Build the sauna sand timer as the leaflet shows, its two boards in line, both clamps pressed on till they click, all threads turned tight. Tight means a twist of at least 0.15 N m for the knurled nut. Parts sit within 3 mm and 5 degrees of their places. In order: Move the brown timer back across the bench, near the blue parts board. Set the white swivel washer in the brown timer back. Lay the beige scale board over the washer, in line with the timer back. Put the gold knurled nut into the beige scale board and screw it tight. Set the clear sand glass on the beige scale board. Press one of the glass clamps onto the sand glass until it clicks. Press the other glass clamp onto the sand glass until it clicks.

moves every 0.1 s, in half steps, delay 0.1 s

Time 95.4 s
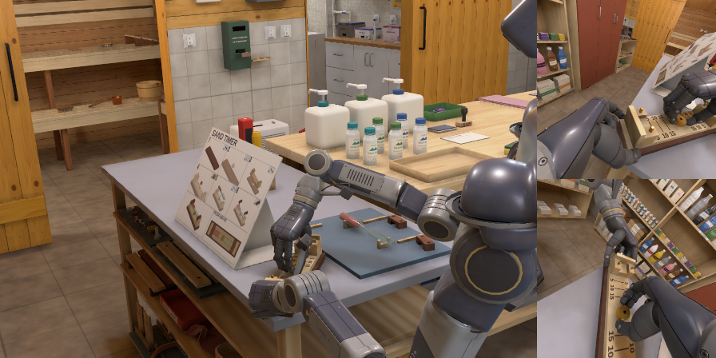C518 R508663586500600500435500424027t515526624i524568626m506568625r490540566l479539559e589631578 L497669556524564573595500468035t515488624i515421625m506455563r490457556l478458551e541659441

R502498498500488500500
hold
hold
hold
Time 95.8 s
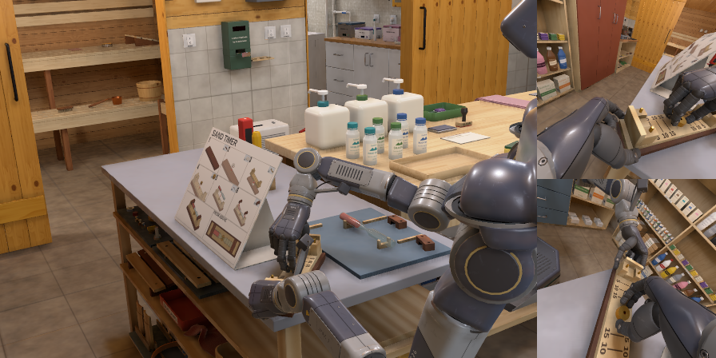C518 R508662586500600500448500415027t515526624i524568626m506568625r490540566l479539559e585627579 L497669556524564573595500468035t515488624i515421625m506455563r490457556l478458551e542659441

hold
R500500500t500505500i500494500m500495500
R500500500500502500500
R500498498500504500500t500505500i500494500m500495500
Rt500499500i499499500m500495500
R502498498500504500500t500505499i499497499m500498499
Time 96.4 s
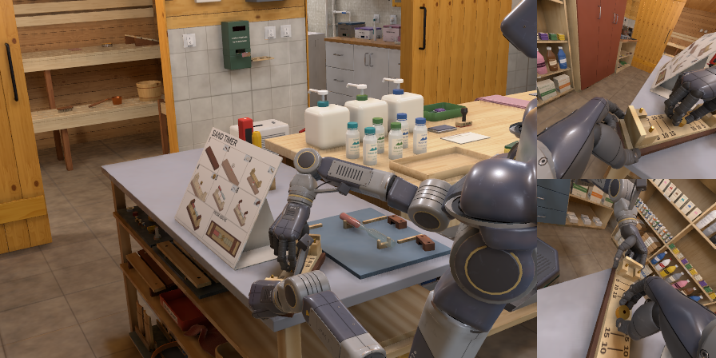C518 R508663586500600500447500415021t515528625i524564626m506564626r490540566l479539559e585627579 L497669556524564573595500468035t515488624i515421625m506455563r490457556l478458551e542659441

R502498500500508500500t501513497i499494498m500495498r500500498l500501498
R502500500500526500500t502521494i499490497m500493496r500500497l501500497e522518501
R502498498500552500500t502521493i498490497m500491496l501501497
R502500498502578500500t503521493i498489497m499490496r500500497l501501498
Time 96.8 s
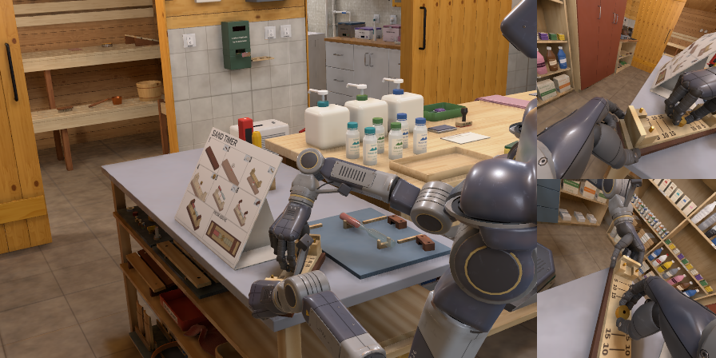C518 R508663587500600500438500421018t514529625i524563626m506563625r490540565l479539558e588629579 L497669556524564573595500468035t515488624i515421625m506455563r490457556l478458551e542659441

R500500498502596500500m499489496r500500497l501501498
R500498498500604500500l500500498
R500498498500606500500r500500497l500500498
R500500498500608500500
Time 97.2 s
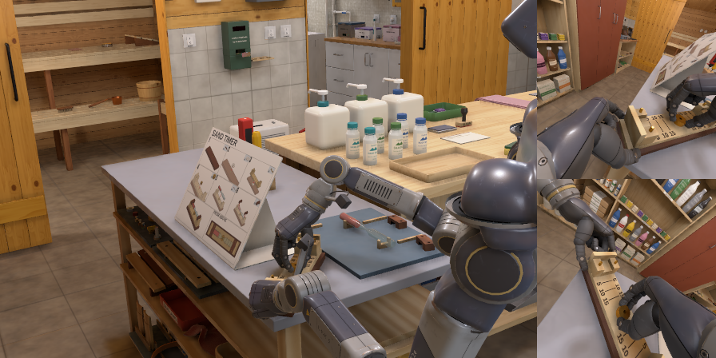C518 R508663586501600500403501478017t514530624i524562626m506563625r490540561l479540555e599642572 L497669556524564573595500468035t516488624i515421625m506455563r490457556l478458551e541659441

R500500498500608500500r500501497l500501498
R500500498500606500500e476510473
R500500500502606500500
R500498500502608498500r500501498l500501498
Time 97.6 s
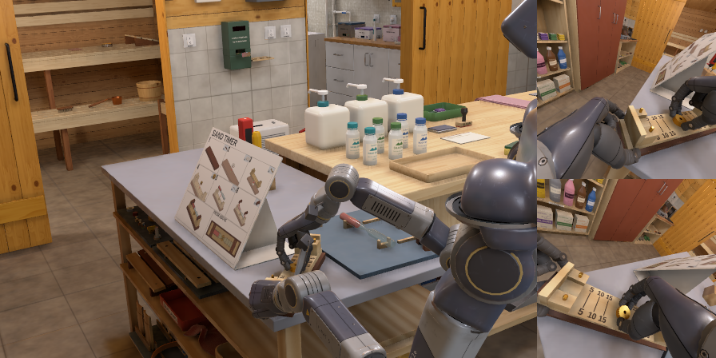C518 R508663586500600499417500556017t514530624i524562626m506563625r490541558l478541553e598649564 L497669556524564573595500468035t516488624i515421625m506455563r490457556l478458551e541659441

R500498500500608498500
R502500500500608500500
R502498500500604500500e421456482
R502498498500586498500t503518494i498491497m500491496r500502499
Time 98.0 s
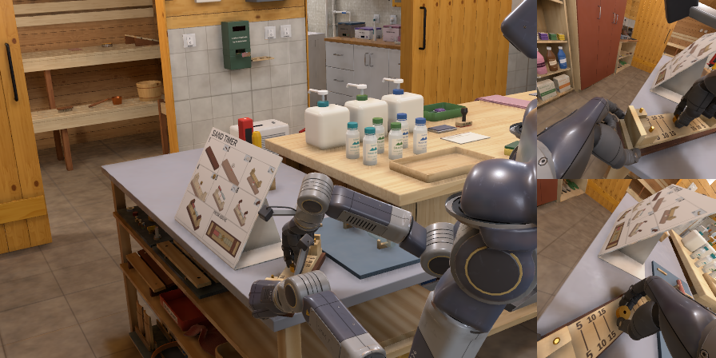C518 R508663587499600499484500599017t514530624i524562626m506563625r490542556l478542551e584645559 L497669556524564573595500468035t516488624i515421625m506455563r490457556l478458551e541659441

R502498498502564498500t503520494i498490497m500490496
R502498498500536500500t503518494i498491497m500491496
R502498498500512500500t503516495i499492497m500492496
Rt503515496m500492497
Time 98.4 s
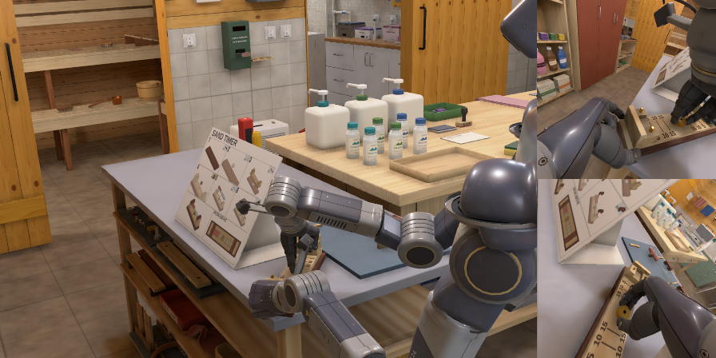C518 R508663587500600500533500594018t515530624i524562626m506563625r490543556l478542551e573637556 L497669556524564573595500468035t515488624i515421625m506455563r490457556l478458551e542659441

hold
Rt502511497i499494498m500494498
R502498500500498500500t500504499i499498500m500498499
R502498500500492500500t500499500i500501500m500501500
R500498498500472500500t500498500i500502500m500502500
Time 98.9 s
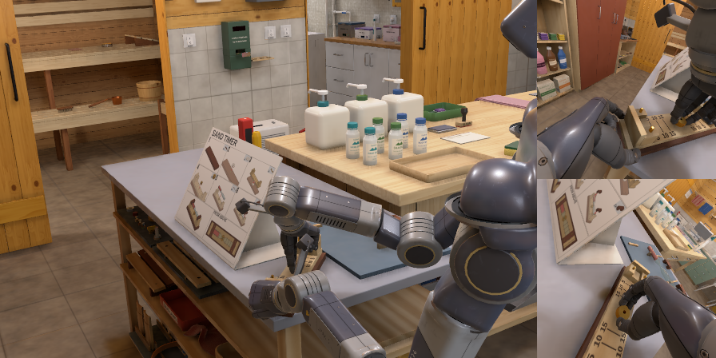C518 R508663587500600500533500594019t515529625i525562626m507563625r490543556l478542551e573637556 L497669556524564573595500468035t515488624i515421625m506455563r490457556l478458551e542659441

R500500498500450500500t500497500i500503500m500503500
R502500500500422500500t500496500i500504500m500504500
R502500500498402500500t500497500e576538526
R502500498498394500500t500499500i500503500r500499502l500499501
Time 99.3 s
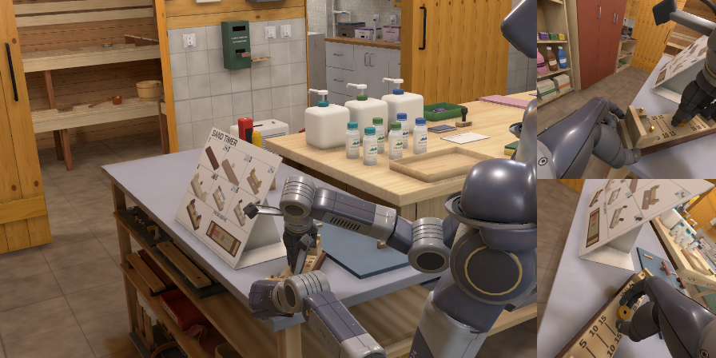C518 R508663587500600500496500600025t515525625i525566626m507567626r490543556l478542551e581643558 L497669556524564573595500468035t515488624i515421625m506455563r490457556l478458551e541659441

R502500498500394500500i499502500r500496504l501498505
R502500498500394502500t500501500i499501500r500499505l500499504
R502500500500392502500r500499503l501498504e550502529
R502498500500392500500r500501505l500499504
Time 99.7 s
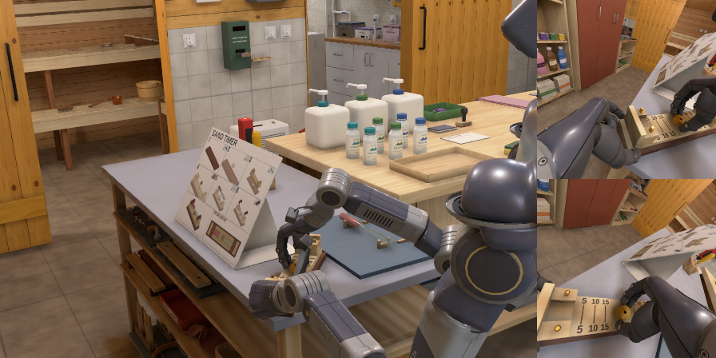C518 R508663586501600500425501566029t515524625i524569626m507569626r490540559l478540554e596649563 L497669556524564573595500468035t515488624i515421625m506455563r490457556l478458551e541659441

R502498500498392500500l501499504
R502498500498392500500l500500503
R502498500498392500500r500500502
R502498500498394500500l500500501
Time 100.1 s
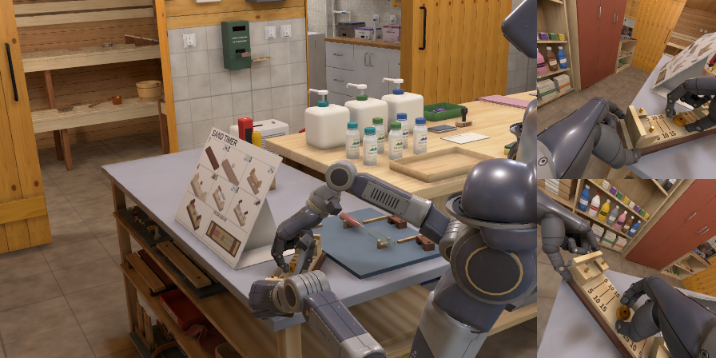C518 R508663586501600500401501489028t515525625i524569626m507569626r490541564l479539559e600644572 L497669556524564573595500468035t515488624i515421625m506455563r490457556l478458551e541659441

R500498500498396502500r500499501
R500498498498412502500r500499501
R500496498500436502500
R502496498500464500500
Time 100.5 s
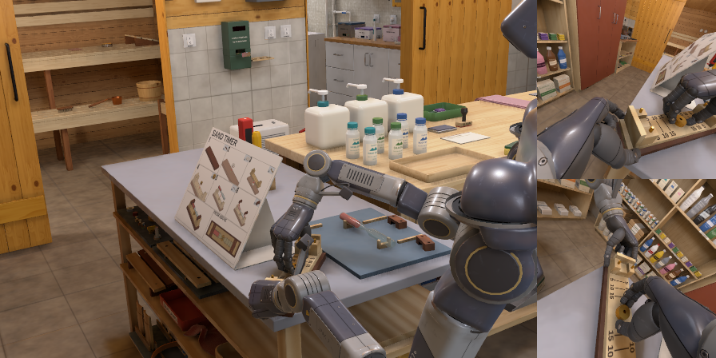C518 R508663587500600500435500424028t515525625i524569626m507569626r490541566l478539559e589630579 L497669556524564573595500468035t515488624i515421625m506455563r490457556l478458551e541659441

hold
hold
hold
hold
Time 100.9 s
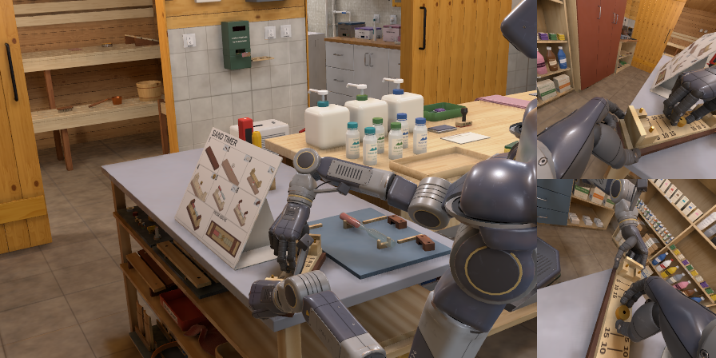C518 R508663587500600499448500415028t515525625i524569626m507569626r490540566l478539560e585626579 L497669556524564573595500468035t515488624i515421625m506455563r490457556l478458551e541659441

Rt500505500i500495500m500495500
R502500498502502500500t500506500i500494500m500494500
R502500498502504500500t500506500i500494500m500494500
R502498498500504500500t500500499i500493500m500494500
R502498498500504500500t500502499i500498499m500498499
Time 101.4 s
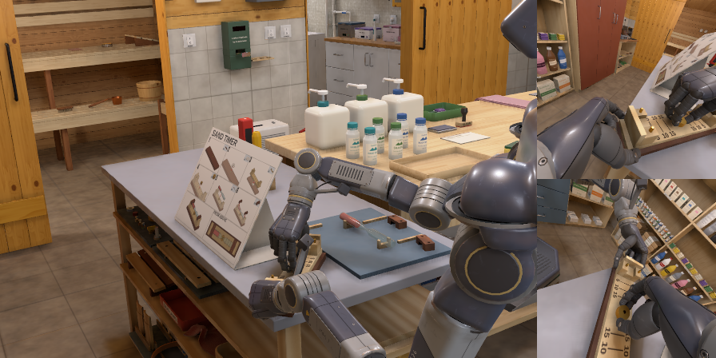C518 R508663586501600500446501416020t515528625i524563626m507564626r490540566l478539560e586627579 L497669556524564573595500468035t515488624i515421625m506455563r490457556l478458551e541659441

R502500498500508500500t501510497i499495498m499495497r500500499l500500499
R502500500500526500500t502519495i499494497m499493496r500500497l501500497
R502498500500550500500t503523493i498491497m499490496
R500498498500578500500i498490497r500500497l501501497
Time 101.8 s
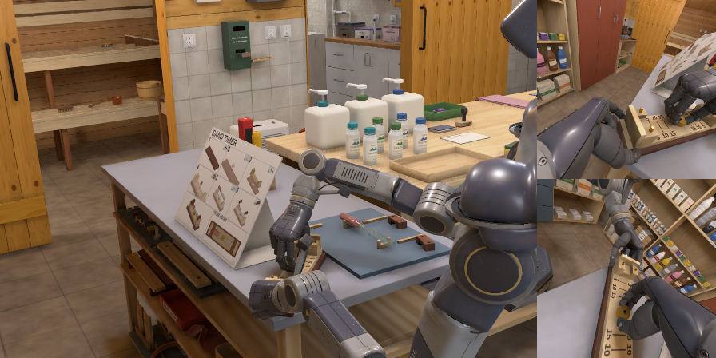C518 R508663587501600500434501425017t514530624i524562625m506563625r490540564l479539558e588629579 L497669556524564573595500468035t515488624i515421625m506455563r490457556l478458551e541659441

R500498498500598500500r500500497l501501497e557560475
R500498498500606502500
R500500498500606500500t503520494r500500497l500500498
R500498498500606500500
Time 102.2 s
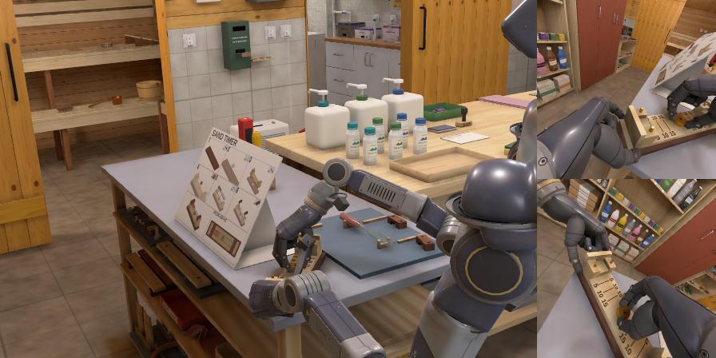C518 R508663587500600499401500488017t514531624i524562626m506563625r491540561l479540554e600642573 L497669556524564573595500468035t515488624i515421625m506455563r490457556l478458551e541659441

R500498498502606500500r499500497l500500498
R500500498502606500500
R500500498500608500500
R500498500500608500500r500501499l500501499
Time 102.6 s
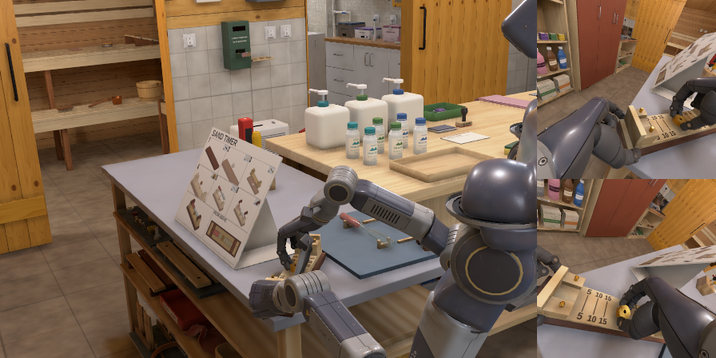C518 R508663586500600500423500564017t514531624i524562626m506563625r490540558l479540552e599649565 L497669556524564573595500468035t515488624i515421625m506455563r490457556l478458551e541659441

R500498500500608498500e429472488
R500498500500608498500
R500498500500604498500t503520493r500501499l500501499
R502498498500588498500
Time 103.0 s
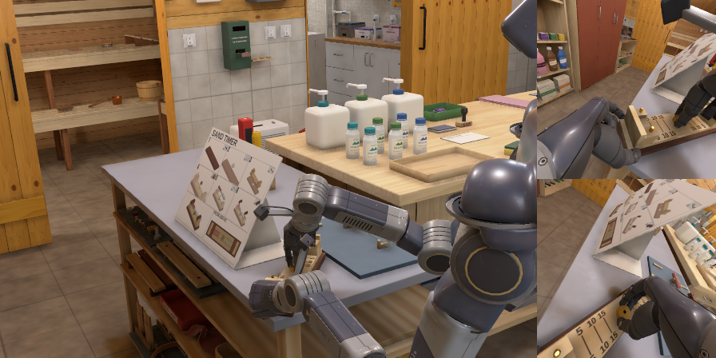C518 R508663587499600499493501600017t514530624i524562625m506562625r490541557l478541552e585644560 L497669556524564573595500468035t516488624i515421625m506455563r490457556l478458551e541659441

R502498498500566498500
R502498498500536498500r500502499
hold
hold
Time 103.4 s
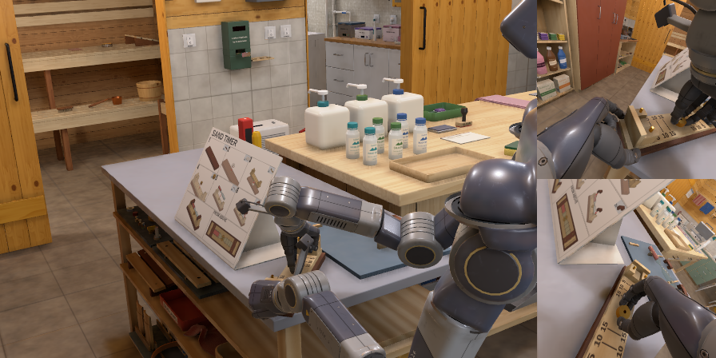C518 R508663587499600500533500594016t514531624i524562626m506563625r490542556l478542551e573637556 L497669556524564573595500468035t516488624i515421625m506455563r490457556l478458551e541659441

Rt502515495i499492497m500493497
R502498498500494500500t501505499i500497499m500497499
R502498498500472500500t500499500i500501500m500501500r500499500
R502498500500448500500t500498500i499502500m500502500
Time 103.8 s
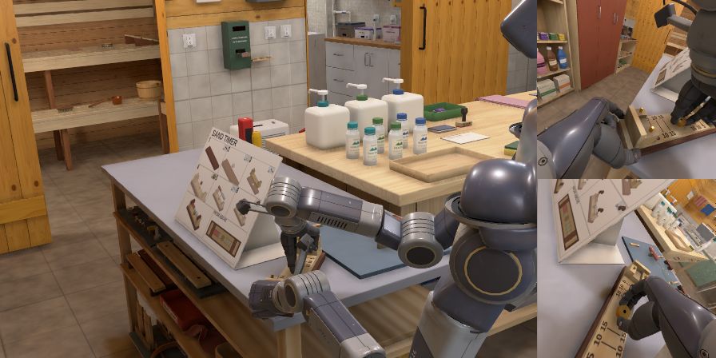C518 R508663587500600500529500596018t515530624i524563626m506563626r490543556l478542551e573638556 L497669556524564573595500468035t516488624i515421625m506455563r490457556l478458551e541659441

R502500500500422500500t499497500i499503500m500503500e559532525
R502500498500402500500t499496500i500504500m500504500
R502500498500394500500i500504500m500504500r500498503l500498504
R502498498500392500500t500498500r500498506l500499503
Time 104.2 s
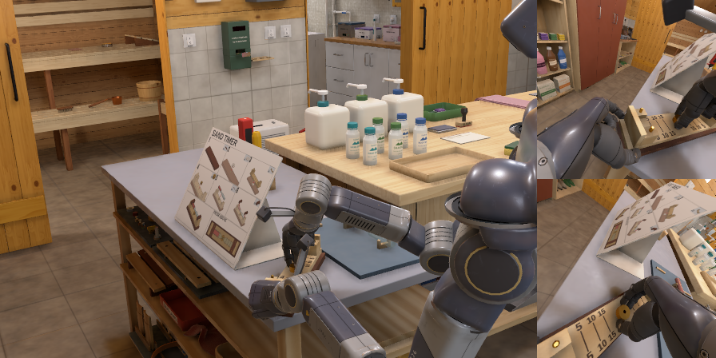C518 R508663586500600500466500594026t514526625i524567626m506567626r490542556l478542551e586645561 L497669556524564573595500468035t516488624i515421625m506455563r490457556l478458551e541659441

R502498498500392500500t501500500l501498506e561512525 Lt499479497
R502500500500392500500m501500500
R502500500498394500500r500500502l500500503
R500498500498394502500r500500502l500500502
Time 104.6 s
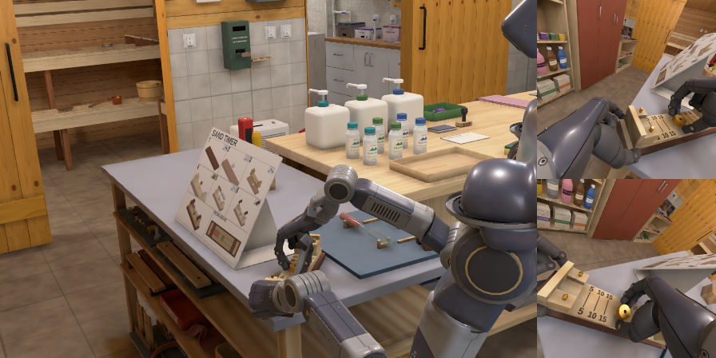C518 R508663586501600500408501539028t515525624i523568626m506569626r490540562l479539557e599648566 L497669556524564573595500468035t515488624i515421625m506455563r490457556l478458551e541659441

R500498500498392502500l500500502
R502498500498392500500r500500502
R502498500498392500500r500500502
R500498498498396500500
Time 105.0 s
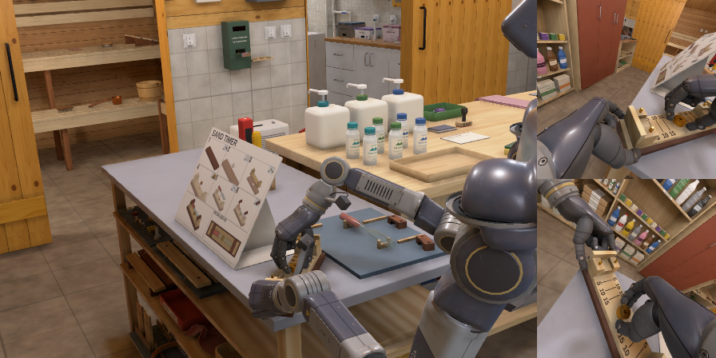C518 R508663587501600500409501460028t515525625i523568626m507569626r490540564l478539559e599641574 L497669556524564573595500468035t515488624i515421625m506455563r490457556l478458551e541659441

R500496498498414500500r500500502
R502496498500434502500
R502496498500464502500
R502498498
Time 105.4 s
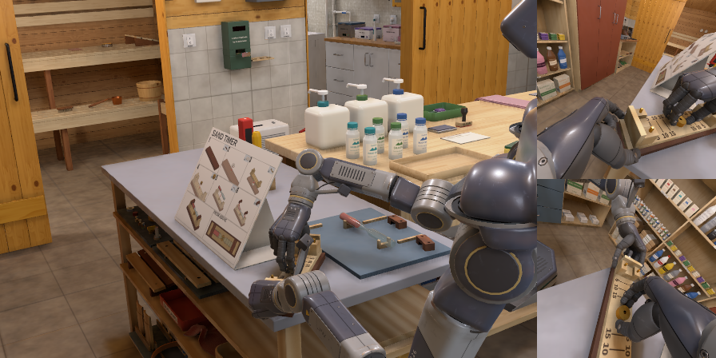C518 R508663586500600500446500416028t515525625i523568626m507569626r490540566l478539559e587627579 L497669556524564573595500468035t515488624i515421625m506455563r490457556l478458551e541659441

hold
R502500500500500500500
hold
hold
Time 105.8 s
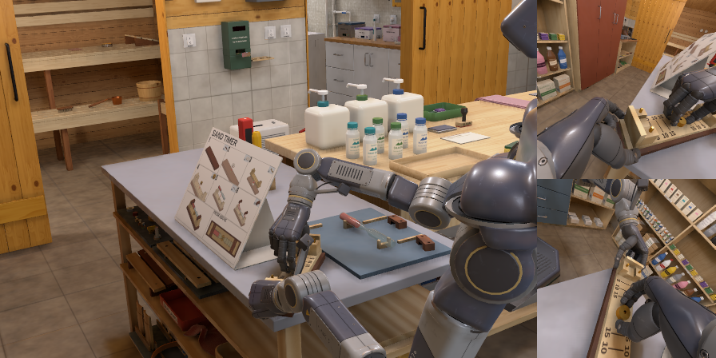C518 R508663587500600500448500415028t515525625i523568626m507569626r490540566l478539559e586626580 L497669556524564573595500468035t515488624i515421625m506455563r490457556l478458551e542659441

Rt500505500i500495500m500495500
R500498498502502500500i500494500m500494500
R500498498502504500500t500505500i500494500m500494500
R502500496500504500500t500500499i500494500m500494500
R502500498500504500500t500505499i500498499m500497499
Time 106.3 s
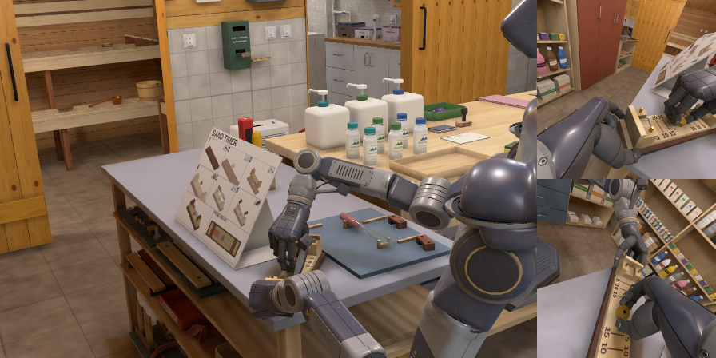C518 R508663587500600500447500415021t515528625i524564626m507564626r490540566l478539559e586626580 L497669556524564573595500468035t515488624i515421625m506455563r490457556l478458551e541659441

R502500498500508500500t501513496i499495498m499495497r500500498l500500499
R502500500500526500500t502521494i499493497m499492496r500500497l501500497
R500498498500550500500t502522493i499491497m499491496e538536496
R500498498500578500500t502518495i499493498r500500497
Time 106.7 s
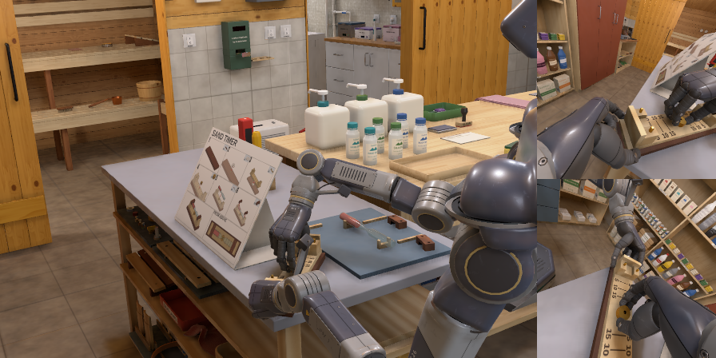C518 R508663586500600500438500421018t515529624i524562625m506563625r490540565l479539558e588629579 L497669556524564573595500468035t515488624i515421625m506455563r490457556l478458551e541659441

R500498498500598500500t502514496i499494498m500493497r500500497l500500498
R500498498500606500500t502515496m500492497l500500498
R500498498500606500500t502517495i498492498r500500497l500501498
R500498498500606500500t502519494i498491497m499490496r500500497l500501498
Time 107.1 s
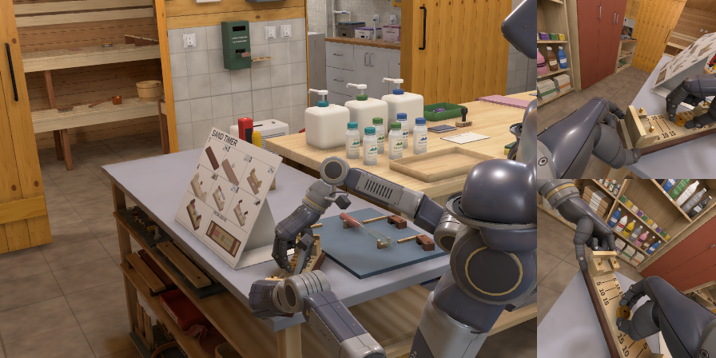C518 R508663586501600500402501478018t515529624i524562625m506563625r491540561l479539555e600642574 L497669556524564573595500468035t515488624i515421625m506455563r490457556l478458551e541659441

R500498498500606500500t502520494l500501498
R502498498502608500500r499501497l500501498
R502498498502608500500l500501498e457498478
R500498500500608500500
